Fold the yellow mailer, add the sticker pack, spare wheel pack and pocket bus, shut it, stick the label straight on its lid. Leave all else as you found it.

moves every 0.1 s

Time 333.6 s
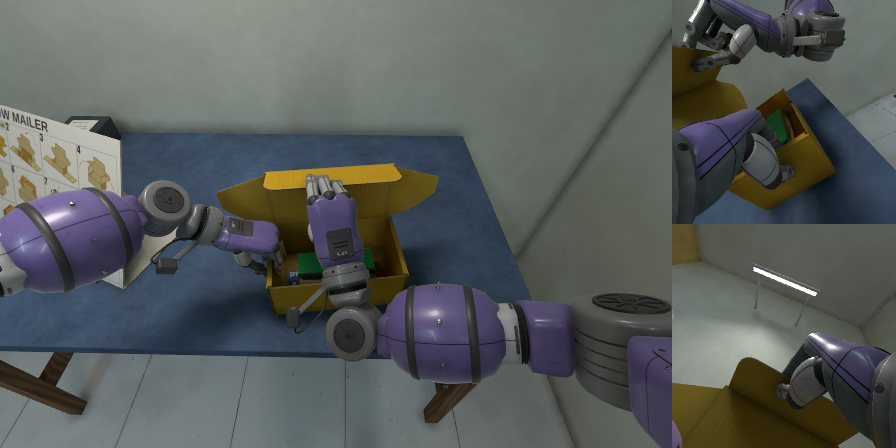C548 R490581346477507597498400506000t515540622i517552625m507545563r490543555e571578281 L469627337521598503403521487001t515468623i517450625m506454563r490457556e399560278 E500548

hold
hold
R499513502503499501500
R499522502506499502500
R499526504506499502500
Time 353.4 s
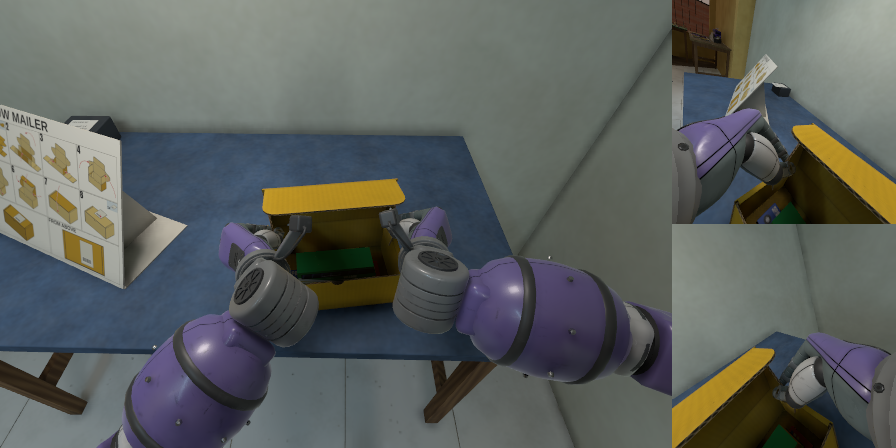C548 R524602344459561568585498553000t517537624i517552626m506545563r490543555e592573271 L471601338526561575594502466000t518464624i517449625m506454563r490457555e434602246 E500548

R496516489t498530486i507466480e504502494 L508517490
R496517490e504501495 L507518491
R497518491 L506519492
R498519492 L505520492
R499519493 L504520494
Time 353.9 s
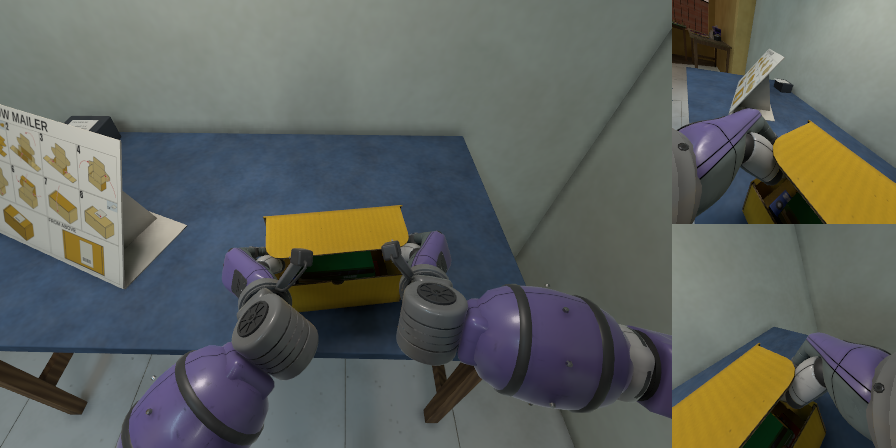C548 R525610339458561567584499554000t516536624i517551626m506545563r490543555e593575268 L472610333527561575594501465000t517464624i517449625m506454563r490457555e432603239 E500548

R500520494 L503521495t497472487
R500518496e501509487 L503519496
R499512498499497501500e501507489 L503513498499503499500
Re501502496 L504507500
hold
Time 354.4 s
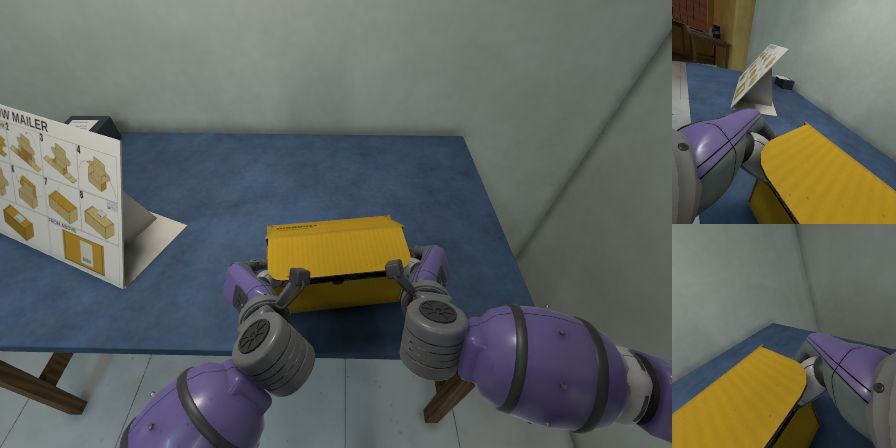C548 R526616338457561567584499555000t516536624i517551625m506545563r490543555e593579263 L471615332528561574593501464000t517464624i517450625m506454563r490457555e430603235 E500548

R498501500498498500500
hold
hold
R498504499 L504505500
R498506499499497501500 L503507500499504500500
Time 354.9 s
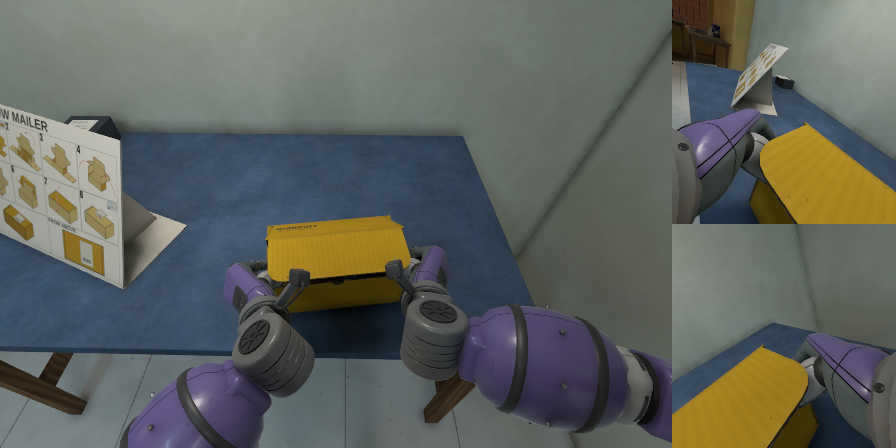C548 R526616338457561566583499555000t516536624i517551625m506545563r490543555e593579263 L471616332528561574593501464000t517464624i517450625m506454563r490457555e430603235 E500548

R498507499 L502508500
R498506499 L502507500e493498502
R498505499 L503506501498503499500
hold
Rt498530486
R498501500
hold
R498501500499498500500 Lt496470486i506530481
hold
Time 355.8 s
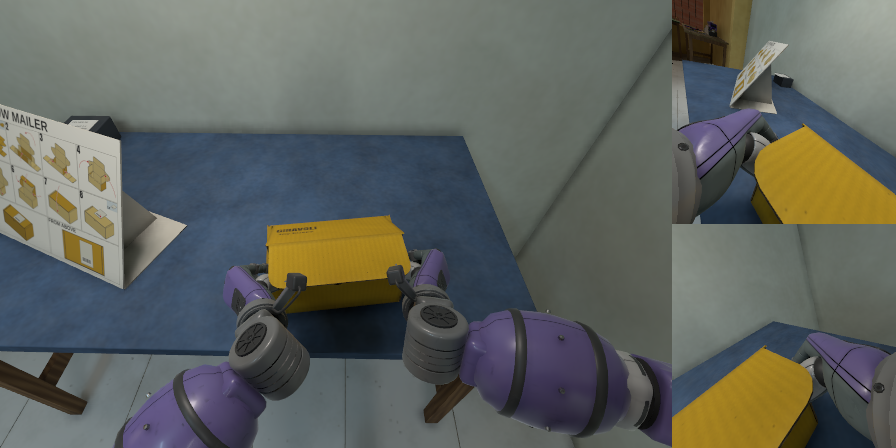C548 R526618337456561566583499556000t516536624i517551625m506545563r490543555e593579262 L471618332529561574593501462000t516465624i517451624m506454563r490457555e428602235 E500548

hold
R499498500498497500500t498523490i505474486 L503500501499503499500t498477491i505524487
R500496500t499508498i502491497 L502497501499504499500t498492498i501508497
R500494501499497501500t500499500i500501500 L501495501500505500500t500501500i500499500
R501494501500496501500i500501500 L501495501i500499500
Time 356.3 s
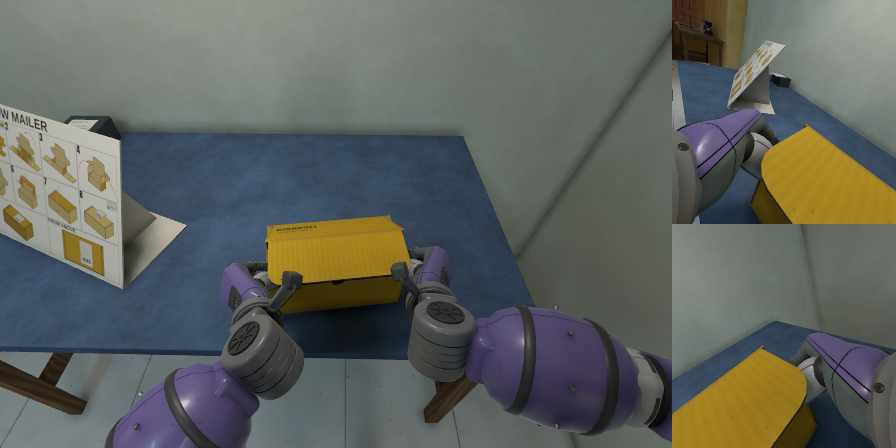C548 R526616337454561564581500559000t517533625i517552626m506545563r490543555e595578262 L470616332532561573591501459000t517467625i517449625m506454563r490457555e427602235 E500548

Rt499499499i499502499 Lt500501499i500498499
Rt499499499i499502499 L501499501499502499500t499501499
Rt499495500i499507500m500500502r500499502 Lt499505500i499493500m500500502r500501502
R500499499t499490500i498515500m500499505r500499505 L500499499t498510500i498483500m500502506r500501505
R504495495i498518499m500499504r500497506 L498495494t499508500i498481500m500501504r500502507
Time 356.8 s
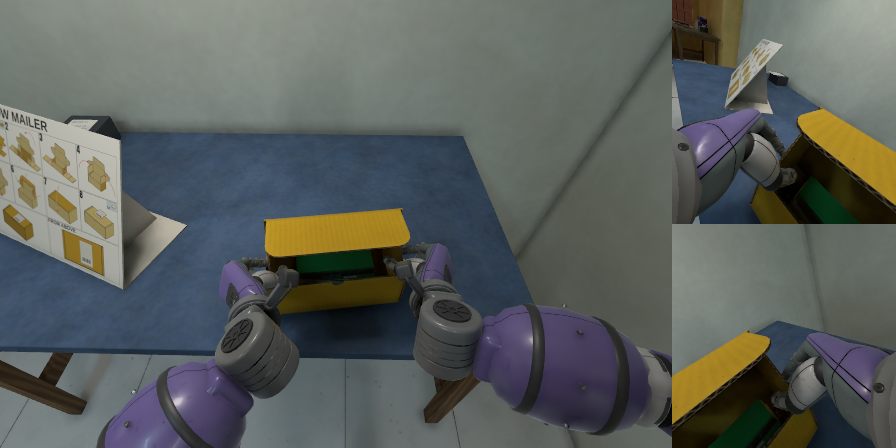C548 R527615337452561563580500560013t515526624i515565625m506544567r490542559e596577261 L471615331534561571591500458014t516474624i515436624m506456567r490458559e426601235 E500548

R508490490t499496500i499514498m500498505r500498506 L495491488t499503500i499484500m500501506r500502506
R510488487i500504500m500498504r500499505 L493488485i500497501m500500505r500501505
R509488488t500501500i501497501m500500505 L493489486i500503501m500500505
R506493493m500501504r500500502 L496493492m500500503r500500502
Rm500501502 Li500503500
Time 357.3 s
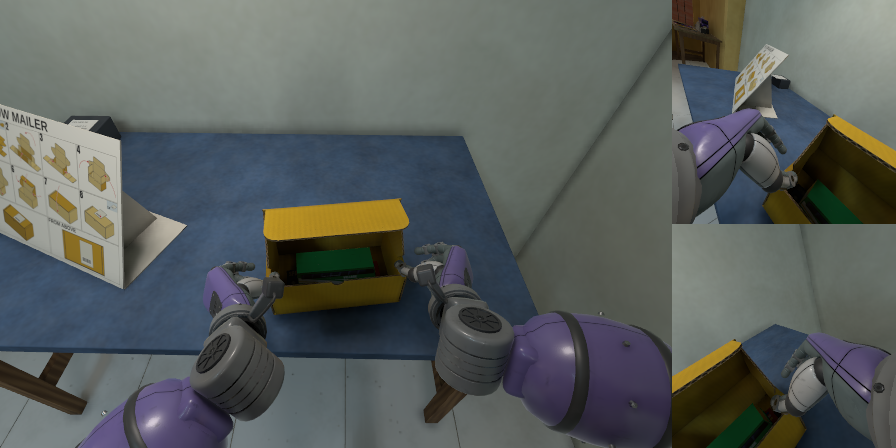C548 R531610332452561563580500560017t515525624i515570625m506543573r490540565e601573258 L468610325534561571590499457018t515476624i515430625m506456573r490460566e422601231 E500548

Ri500498500m500501501 Lm500500501
hold
hold
hold
R508489495500495494500t500493500i499507500e512485499 L491495506499507501500t500506500i500494500e478490507
R517477491500490489500t500488500i499512500e524471495 L482490512498515502500t500512500i500488500
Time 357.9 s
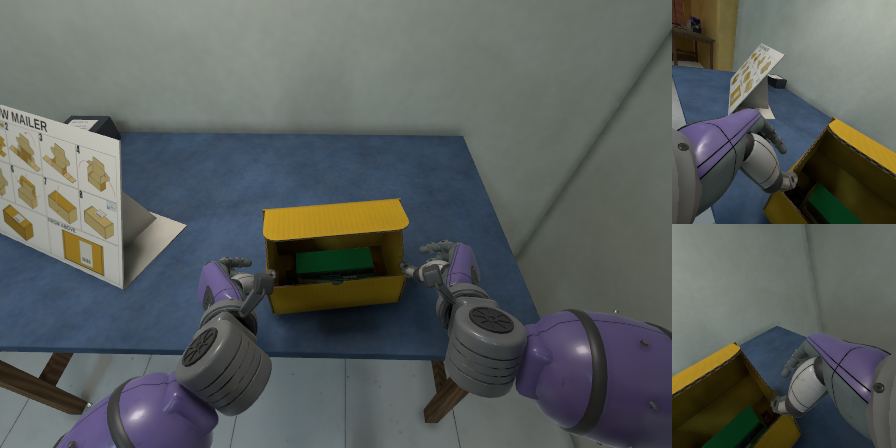C548 R532608331453563562578497563019t515523624i515571625m506543574r490540566e603571258 L466609326536562570589500454019t515477624i515429625m506456574r490460566e418599232 E500548

R520472490500488488500t500484500i500516500 L480488514497518503500t500516500i500484500
R521472490499488487500t500487500i500512500 L480487514497519503500t500517500i500483500
R521472490500488487500 L480486514497519503500t500518500i500483500
R517473492500488487500 L480487514497518502500t500515500i500487500
R500475500501488487500 L479487514497518502500t500514498i500487498
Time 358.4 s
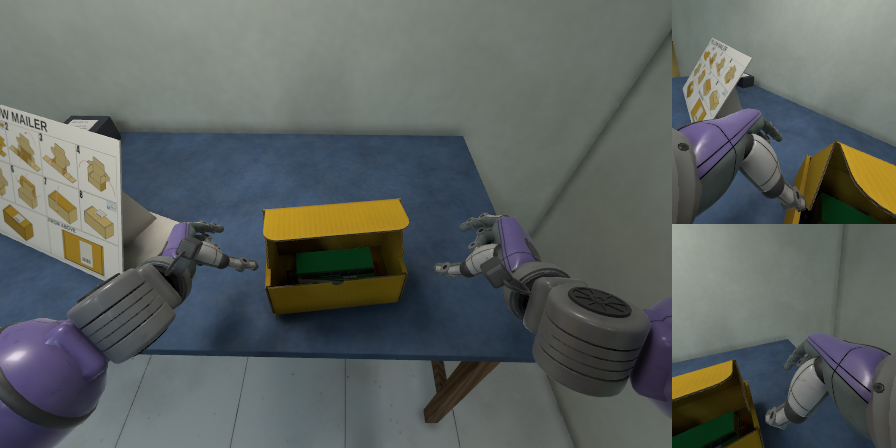C548 R543592325458575551557479579045t515506624i515588625m506544574r490540566e616552250 L456602334555568548565501424063t515506624i515400625m506456574r490460566e395582238 E500548

R481478509501489487500 L481487514497518503500
R472479513501489486500 L486490515497518504500e475461514
R471477512502489486500 L493494514498517504500t500502500e484469516
R471476508502489487500e483498532 L499497513498517505500
R471476505502489487500e482495532 L502499513498517506500
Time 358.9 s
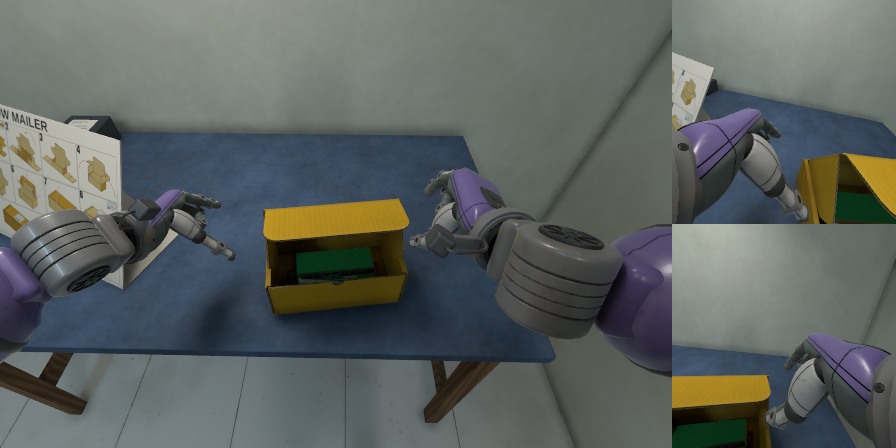C548 R528580330468583545532465588045t515506624i515588625m506544574r490540566e610553265 L451598341561575525537501407072t515513623i515394624m506456574r490460566e383564246 E500548

R472474504502489487500e481493532 L503499514498517506500
R472474502501489487500e480491531 L504501514498517506500
R472474501501489487500e478488530 L504500514498518506500
R471476503502489487500e476486529 L504499513498518506500
R465490506502490489500e470493530 L505500513498517507500
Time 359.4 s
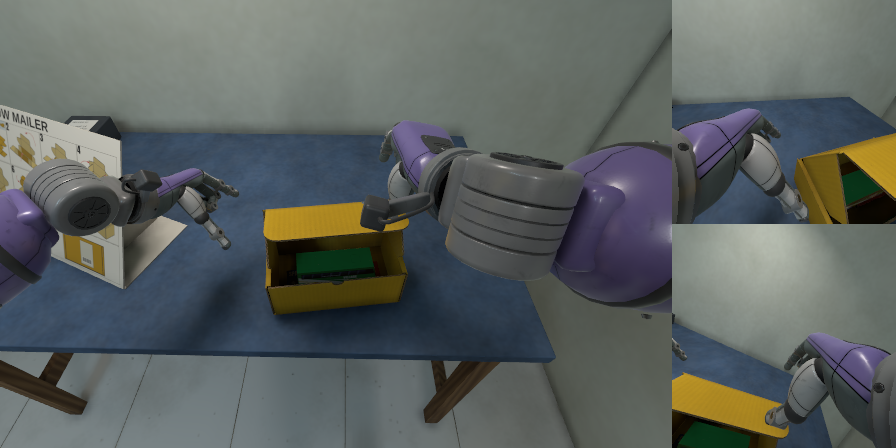C548 R513567332481588542503457590045t515506624i515588625m506544574r490540566e598547282 L453599347557582503505500400072t515512623i515394624m506456574r490460566e385559258 E500548

R459502509501491491500 L505499513499517507500
R456508511501491491500 L505500513499518506500
R456509510502492492500 L505499513498517506500
R456510510502492492500e462500520 L506499513498517507500
R460509509502492493500e466497516 L506500513499517507500
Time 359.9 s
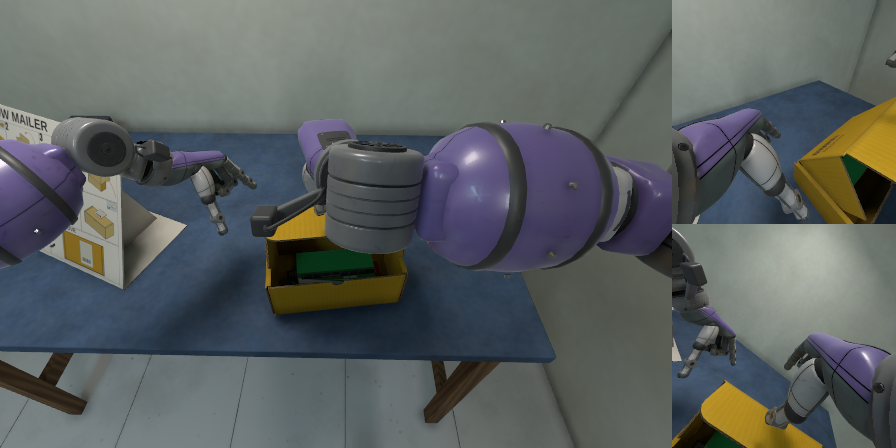C548 R489572338489590542482457588045t515506624i515588625m506544574r490540566e577548295 L456599354544588484473496404072t515512623i515394624m506456574r490460566e393558271 E500548

R476510505501495496500 L506500511499517506500
R492512500 L508500509500517507500
R501513498 L512500506502517507500
R501512498 L515502503503517507500
R500507499 L515502502503516507500
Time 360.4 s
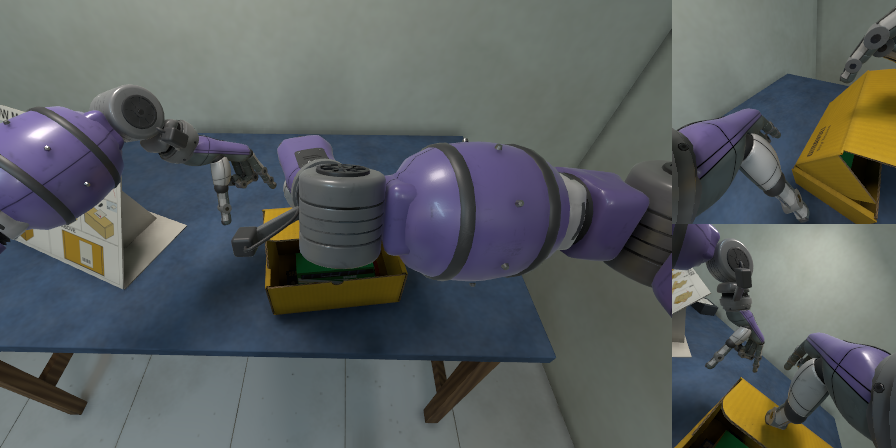C548 R485578338490590542478457588045t515506624i515588625m506544574r490540566e572550297 L461600357525593475444493417072t515512623i515394624m506456574r490460566e403557282 E500548

L514502502503516507500
L515502501504516507500
L515502501504516507500
L515502501503516508500
L514504501503515507500
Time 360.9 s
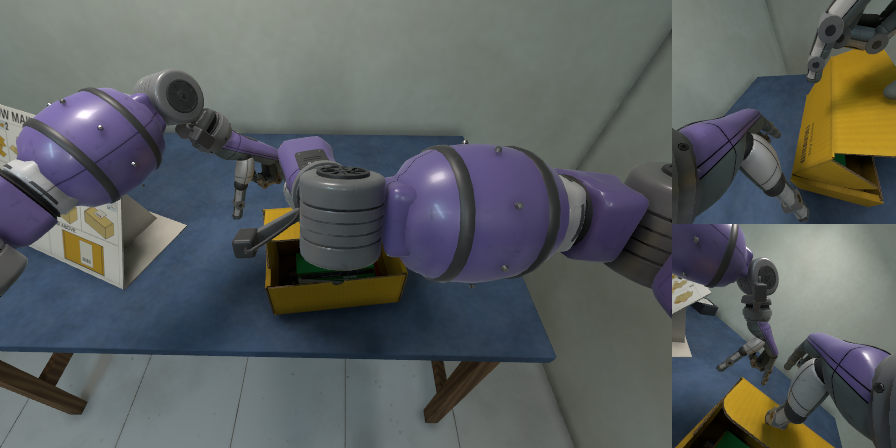C548 R485578338490590542478457587045t515506624i515588625m506544574r490540566e572551297 L468601358504597476423488437072t515512623i515394624m506456574r490460566e413556290 E500548

L511514501502512505500
L506526500501507503500
L503536499
L501539498e506513497
L501528497
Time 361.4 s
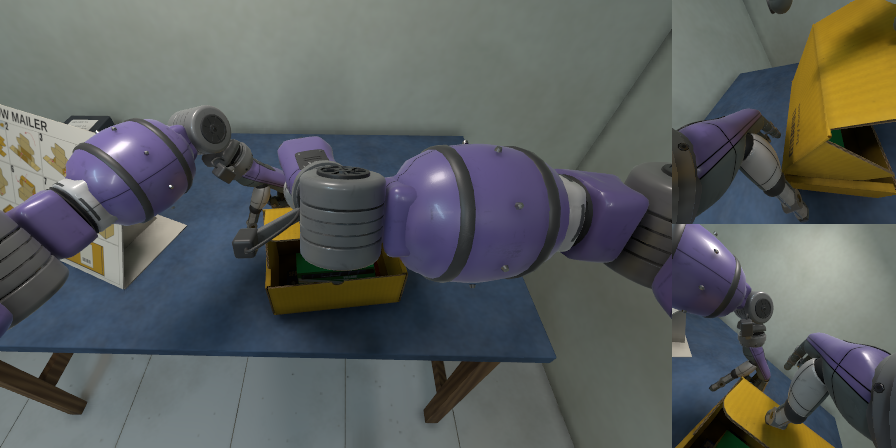C548 R485578338490590542478457588045t515506624i515588625m506544574r490540566e572551297 L471617357498597477418486445072t515512623i515394624m506456574r490460566e419560291 E500548

L500512496501500500500
L500507495
L500506496
hold
L500501499
hold
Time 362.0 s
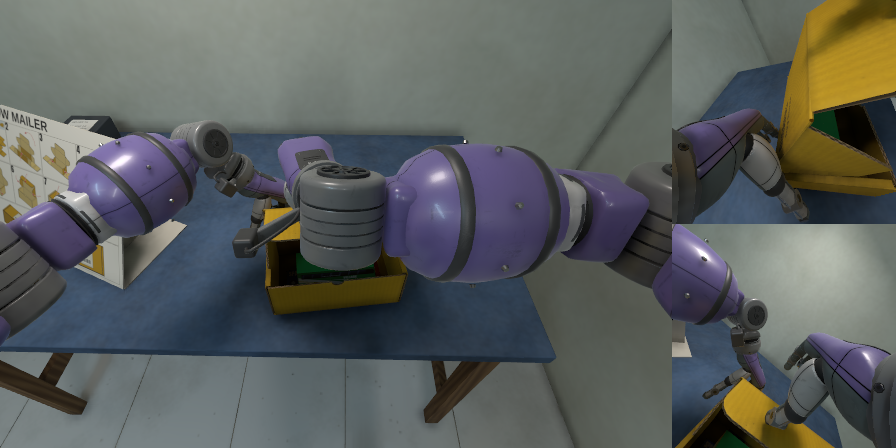C548 R485578338490590542478457587045t515506624i515588625m506544574r490540566e572551297 L471620356498598478418486445072t515512623i515394624m506456574r490460566e418562290 E500548

hold
R500510498503500501500
R499520497506500502500
R500524496510500503500e502519492
R501523496514500504500e503520490 Li501501500
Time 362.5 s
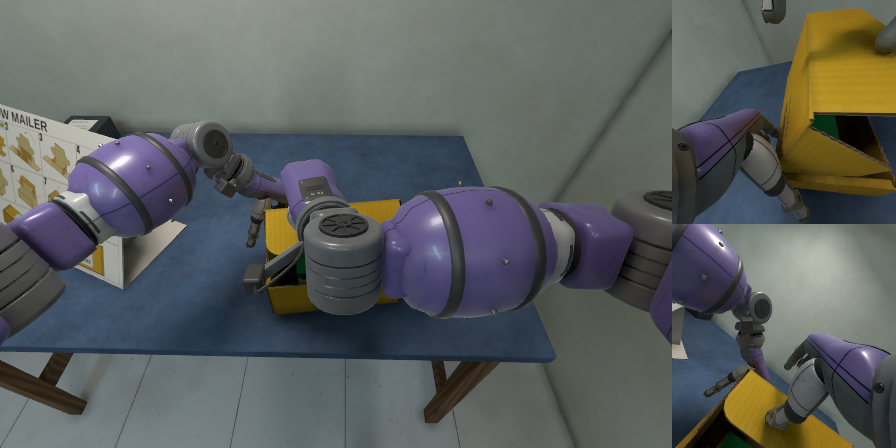C548 R485585337487584552480446582045t515506624i515588625m506544574r490540566e573556294 L471620355498598478418486444072t515512623i515394624m506456574r490460566e418562290 E500548

R501522498516500504500e503522489
R501520502517500504500e501521489
R500518505517500504500e499519490
R500514507516500504500
R500510505510500503500t501499500
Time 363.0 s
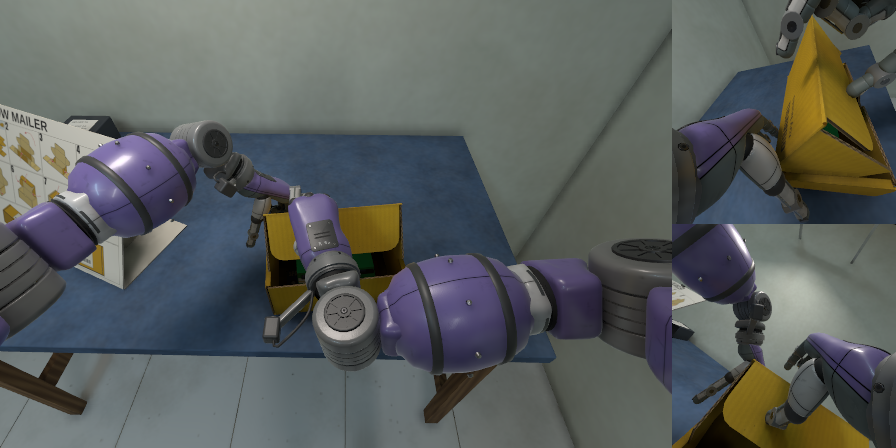C548 R485593339482565574485424563045t515506624i515588625m506544574r490540566e573566289 L471620356498598478418486444072t515512623i515394623m506456574r490460566e418562290 E500548

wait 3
Li501501500
Li501503501
Rt501500501 Li501504501
Li500506502
Li500507502
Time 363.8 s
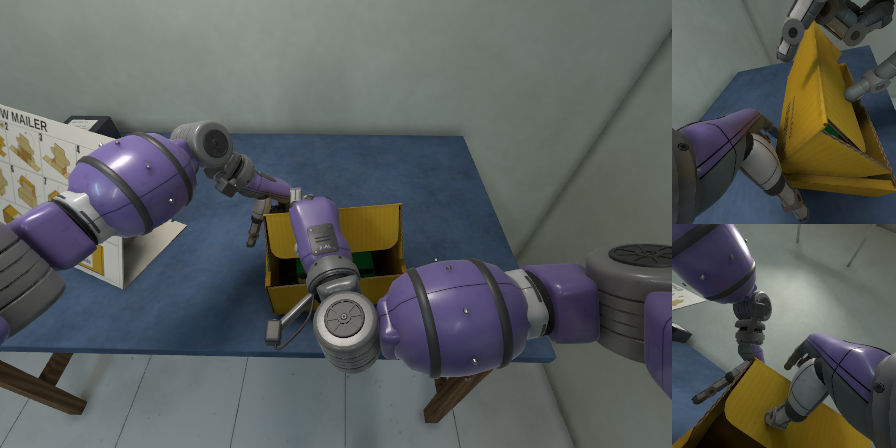C548 R485594339481564575485423562046t515505625i515588625m506544574r490540566e573567288 L471620356498598478418486444071t515512623i515397624m506456574r490460566e418562290 E500548

Rt501500500 Li501508502
Li501508502
Li501508502
Rt500501500 Li501508502
Li502508502
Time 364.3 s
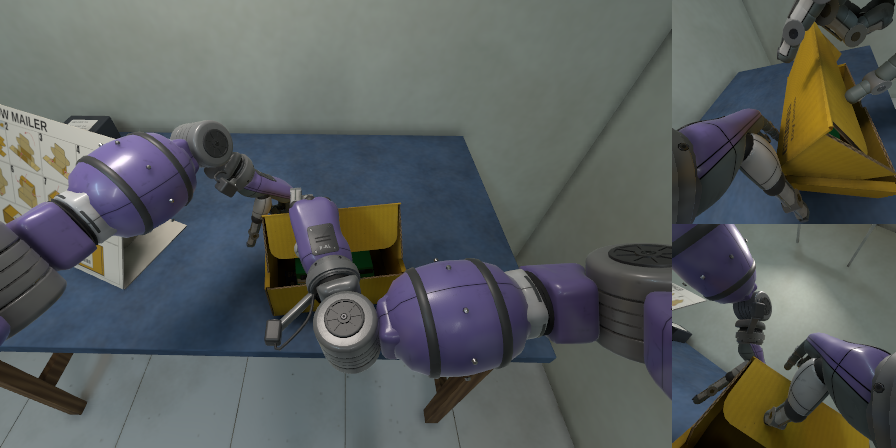C548 R485594339481564575485423562046t516505625i515588625m506544574r490540566e573567288 L471620356499598478418486444068t515512623i515402625m506456574r490460566e418562290 E500548

hold
Rt499501499
hold
Rt498501499
Rt498502500
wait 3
Rt498502500
hold
hold
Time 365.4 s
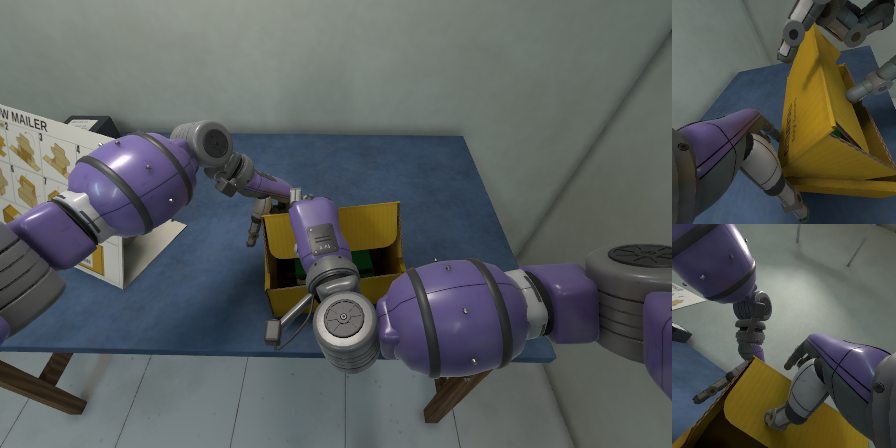C548 R485594339481564575485423562045t516505624i515588625m506544574r490540566e573568288 L471620356499598478418486444067t515512623i515404626m506456574r490460566e418562290 E500548

hold
Rt498502501
hold
Rt499502501
hold
Rt500501500
hold
hold
Rt500501500
Rt501500500
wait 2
Rt501500499
hold
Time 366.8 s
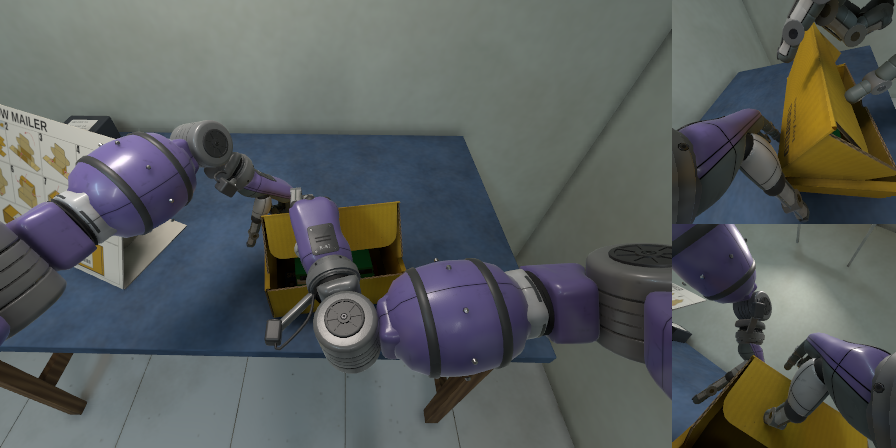C548 R485594339481564575485423562046t517505624i515588625m506544574r490540566e573567288 L471620356499598478418486444067t515512623i516404626m506456574r490460566e418562290 E500548

hold
Rt501501500
hold
hold
Rt501501501
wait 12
R499501501496500499500i500499500
R499502501492501498500t498506500i500493500
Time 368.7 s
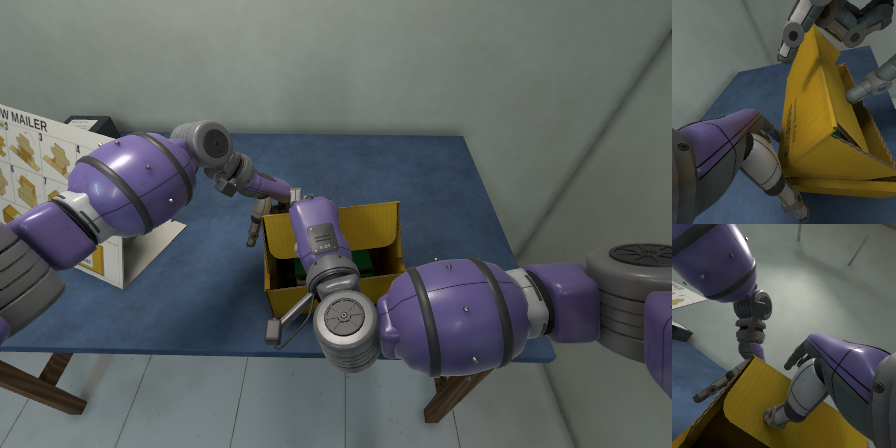C548 R485594339482566573484425564045t517505625i515588625m506544574r490540566e573567289 L471620356499598478418486444067t515512623i516405626m506456574r490460566e418562290 E500548

R499503502491501498500t498511500i500488500
R500503502491500498500t498511500i500489500 Li501503501
R500503502491500497500t499510500i500495500
R500503502491500497500t499501500i500497500e499491505
R500503501491500498500t500511498i502486498m500500498r500501498
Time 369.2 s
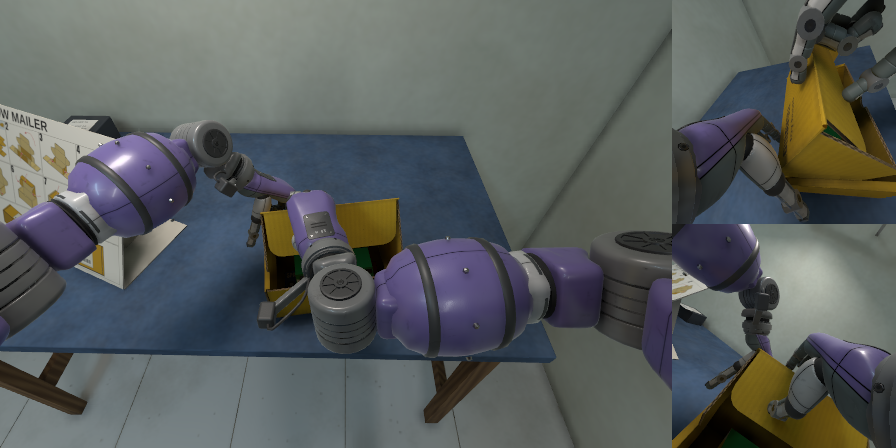C548 R485596339486578560482438576028t516517625i515575625m506544574r490540566e572564291 L471620356499598478418486444067t515512623i516404626m506456574r490460566e418562290 E500548

R500504501491500498500t501523494i503474493m500500497r500500497 Li501503500
R500504500490500497500t502529492i504470490m500500497r500500497 Li501502500
R500505500491500497500t501517496i502485495m500500497r500500497
R500511498t500509499i501492499m500500497r500500497
R501517495t499503500i500498501m500500497r500500497e501506497
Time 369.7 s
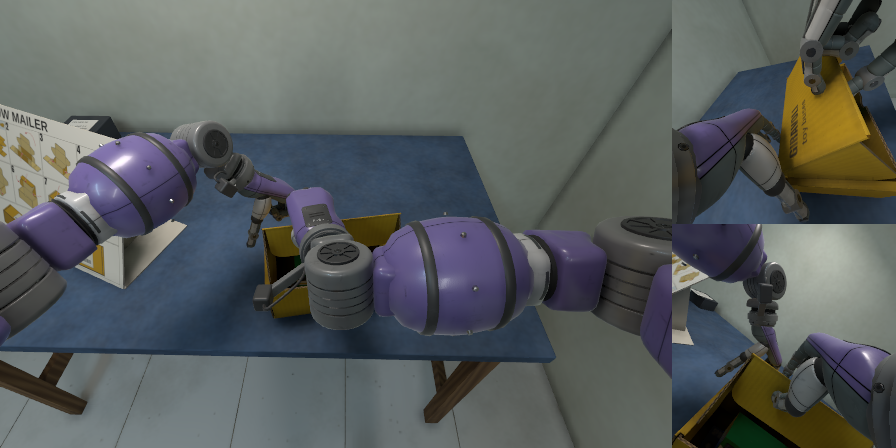C548 R485599339489587548480451585007t516529623i517558622m506544569r490540561e572562292 L471620356498598478418486444067t515512623i516404626m506456574r490460566e418562290 E500548

R501520493501500501500t499500500i499502502m500500497r500501497e501508496
R502520491t499498501i499504502m500500497r500501497
R502519490500500500500t500497501i499504501m500501498r500501499
R502517489t500498501i500503501m500501500
R502516487t500499500i500502500m500500502r500500502 Li501503501
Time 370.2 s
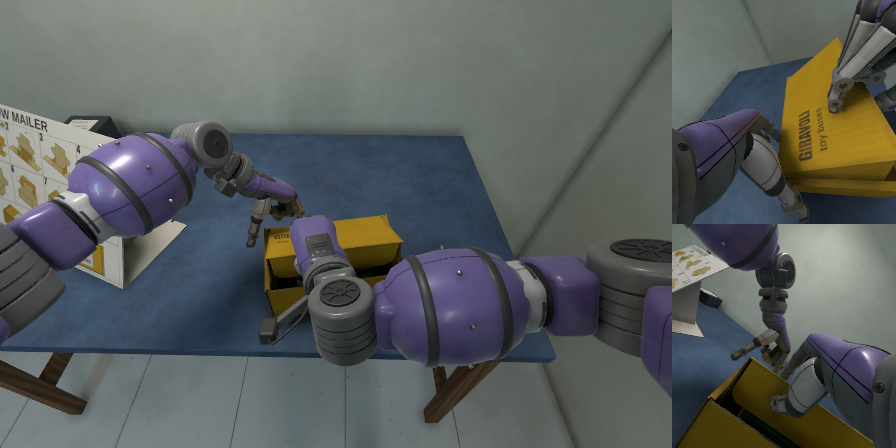C548 R486608333488587548480450584017t516523624i515565625m507544565r490542558e572567289 L471620356498598478418486444067t515512623i516404626m506456574r490460566e418562290 E500548

R502513486t500499500i500501500m500499503r500500503
R501508491m500499504r500499504
R500503497
Rt499500500i500496500m500500503r500500502
Rr500500502 Li499500500
R500501499m500500502 Li499499500
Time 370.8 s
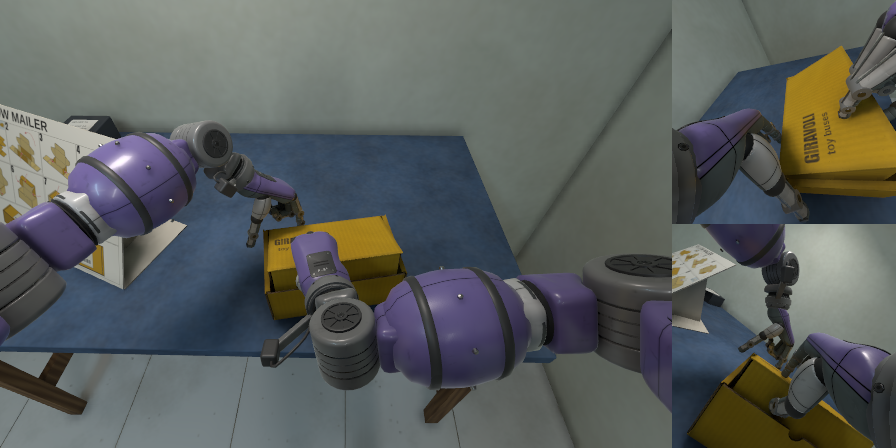C548 R486611329488587549480450584022t515520624i515571626m507543571r490541564e572570287 L471620356498598478418486445066t515512623i516406627m506456574r490460566e418562290 E500548

hold
Rr500500501 Li500491498
Li500490497
Rm500501501 Li500492498
Li500496499
hold
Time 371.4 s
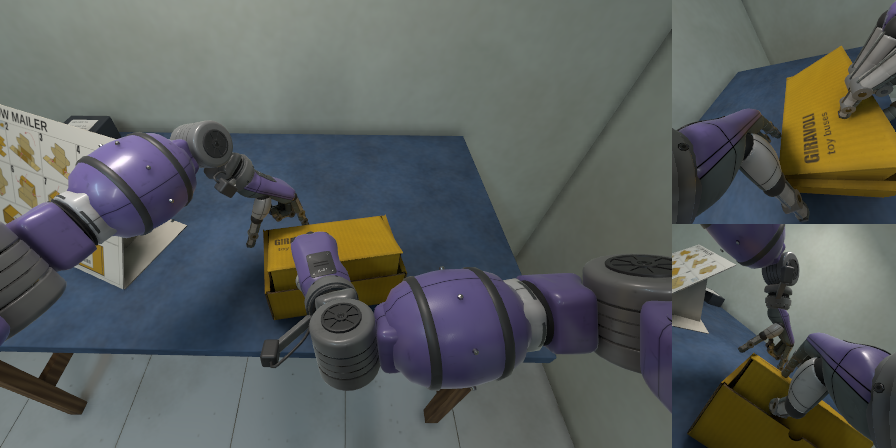C548 R486611329488587549480450584023t515520624i515571626m507544573r490541564e572570287 L471620356498598478418486445072t515512623i515394624m506456574r490460566e418562290 E500548

hold
R503503493500497500500r500500501
R505506487500494500500
R505509487500495500500i500496499e509500496
R503513490e504502496
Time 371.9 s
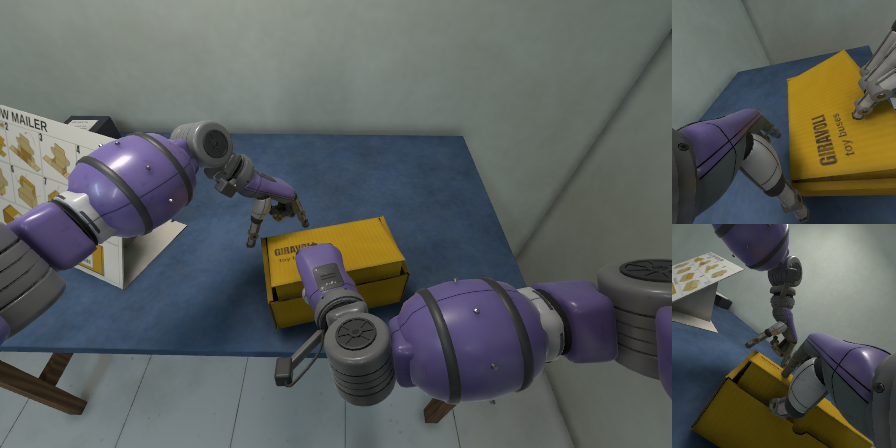C548 R488613325485586548475450583022t515520624i515571626m507544573r490541565e576570285 L471620355498598478418486445072t515512623i515394624m506456574r490460566e418562290 E500548

R501515494e500506495
R501519495e499508495
R500519496
R500517497
R500511498
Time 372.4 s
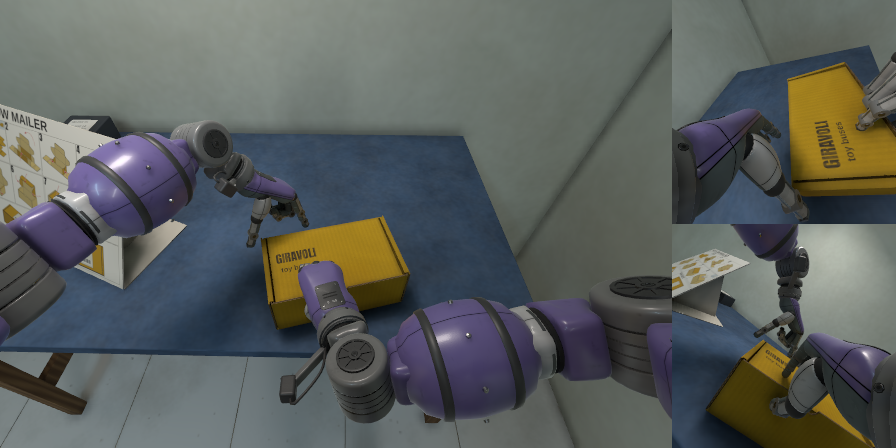C548 R488621323485586549475449582023t515520624i514572626m507544573r490541565e575573283 L471620356498598478418486445072t515512623i515394624m506456574r490460566e418562290 E500548

Rt500499500i501503500m499500501r500500501
hold
Ri502501499
Rm500500501
hold
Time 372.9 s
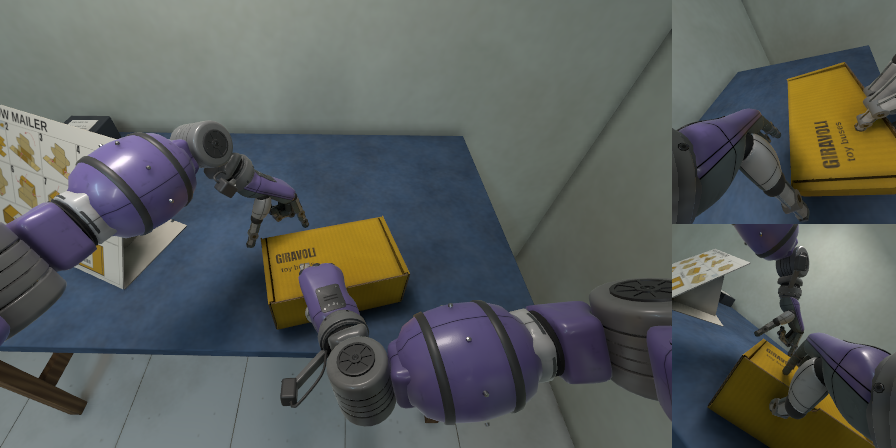C548 R488622323485586549475449583026t515520624i515576625m506544574r490541566e575574283 L471620356498598478418486445072t515512623i515394624m506456574r490460566e418562290 E500548

R499501500i501498500 L500497501
R500493497i501497501 L499486502
R502481493 L497474503
R509469490i500498500e513486503 L496468504
R519464488i499500500e521481502 L496468502500499500500
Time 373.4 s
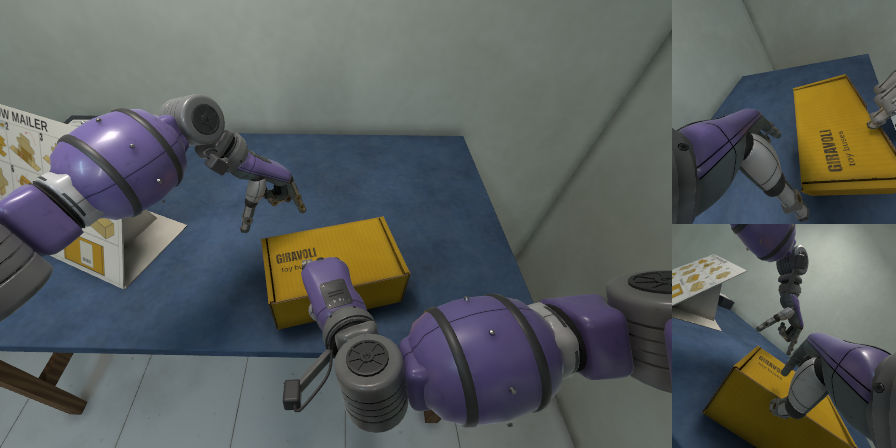C548 R491612319485586548475450583024t515520624i516574625m506544574r490541566e578571283 L470609357499598478418486444072t515512623i515394624m506456574r490460566e417558291 E500548

R530469494498500500500e531477497 L497477496504494498500
R539479501495501499500e539475490 L496489489508489497500
R547488507493502499500e544471483 L495492484509486496500
R551495510492502499500e545469478 L495493483510485495500
R553497512492502500500e543468473 L496494483510485495500
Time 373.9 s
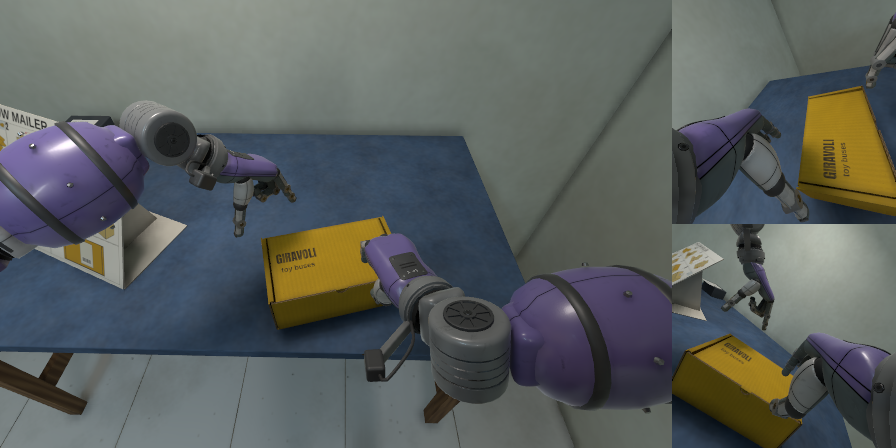C548 R515604321487591538476460588025t515520624i515574626m506544574r490541566e599556276 L468602350508600495433501426072t515512623i515394624m506456574r490460566e402558280 E500548

R553497512492502500500e539468469 L496494482510485495500
R552497512492502499500e533469468 L496494483510485495500
R554497512492503499500e528471467 L496495482510485495500
R553497512492503499500e523474467 L497494483510486496500
R550497512493502499500e518478470 L496495482510485496500
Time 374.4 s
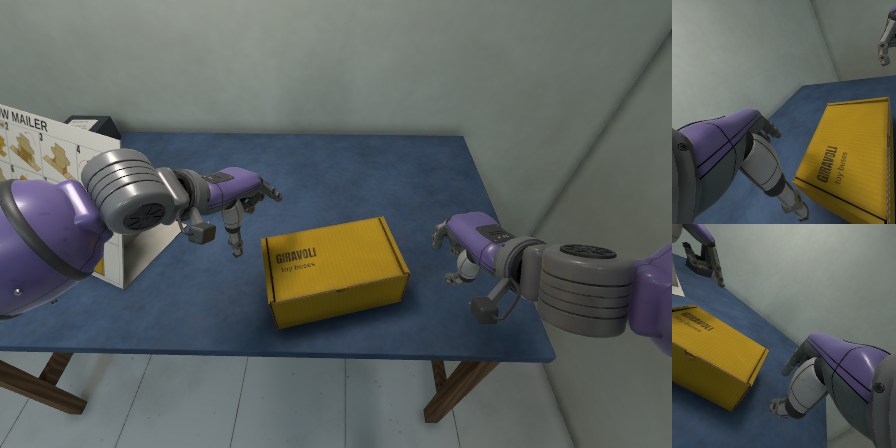C548 R544603327490596525480473594025t515520624i515574626m506544574r490541566e616541259 L466598342515597517456522413072t515512623i515394624m506456574r490460566e391561266 E500548

R530498507496501500500 L496494483510485495500
R510500502 L496496483510485495500
L496496486511485497500
L497498488512486499500
L498498490513487500500
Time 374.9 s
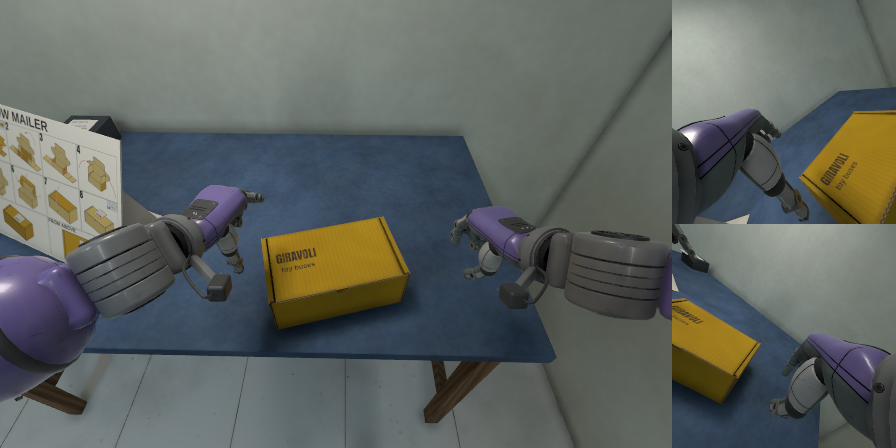C548 R549602327490597523481476595025t515520624i515574626m506544574r490541566e619537254 L464596334513590541482543412072t515512623i515394624m506456574r490460566e389569254 E500548

L498499491514487501500
L497499492514487502500
L497500493514487502500
L498500493514487502500e517523487
L498500493514487502500
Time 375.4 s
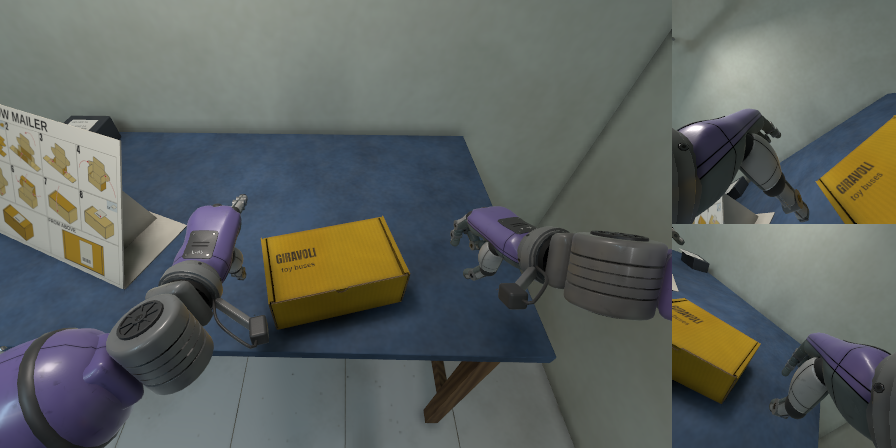C548 R549602327490597523481475595025t515520624i515574626m506544574r490541566e619537254 L462594331499576565501565424072t515512623i515394624m506456574r490460566e396581245 E500548

L498500493514487502500
L498500493514487502500
L498500493514487502500
L498501494512488502500
L499500496508493502500
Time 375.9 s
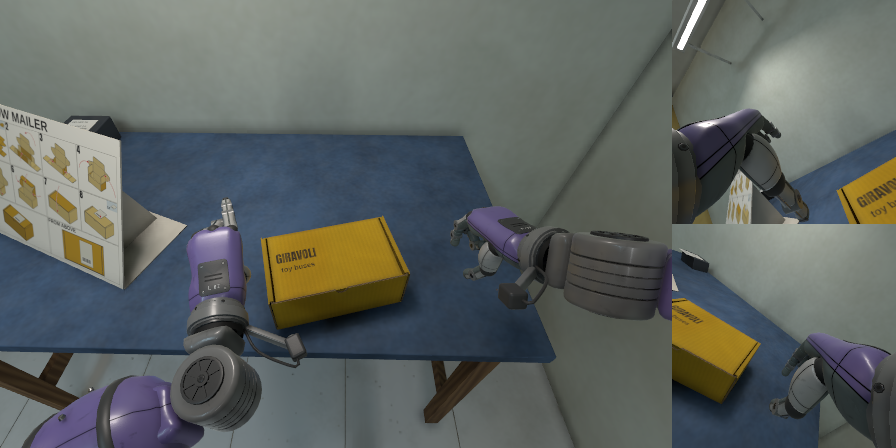C548 R549602327490597523481476595025t515520624i515574626m506544574r490541566e619537254 L460594328481559579514581443072t515512623i515394624m506456574r490460566e407592238 E500548

hold
R500500500
hold
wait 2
B500501500
B500503500
